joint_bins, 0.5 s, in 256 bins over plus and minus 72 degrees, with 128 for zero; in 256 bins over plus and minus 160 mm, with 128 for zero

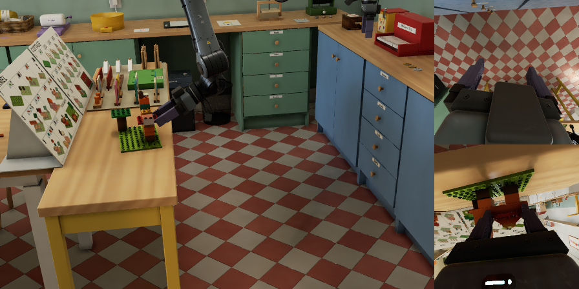R joints -51 36 8 68 -56 -71 -147, -241 -580 836, -82 -32 -48, 34 -94 3, 63. L joints 12 -2 -10 88 3 -100 8, 495 171 946, 0 0 -100, 0 -100 0, 94. Torso joints 606. Base. Camera 155 -2036 1389, -13 91 -40, 99 13 -4

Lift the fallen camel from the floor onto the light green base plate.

129 128 126 127 129 127 128 135 128 128 128 128 128 128 128 255 128 128 128 128
